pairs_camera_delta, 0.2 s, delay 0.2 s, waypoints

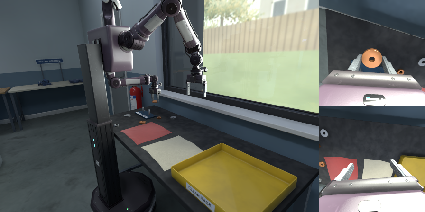R 228 -75 1097, 4 96 28, 69 17 -70, 110. L -37 -49 1661, 6 96 28, 69 17 -70, 59. Base. Camera 526, -5 -96 -28

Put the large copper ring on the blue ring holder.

R: position x=-1 y=+0 z=+0 rotation rx=+0.0 ry=+0.0 rz=-0.1 | L: position x=-76 y=+12 z=-26 rotation rx=-0.1 ry=-0.2 rz=+0.4 grip=-13 | base forward=+0 left=+0 turn_left=+0.0
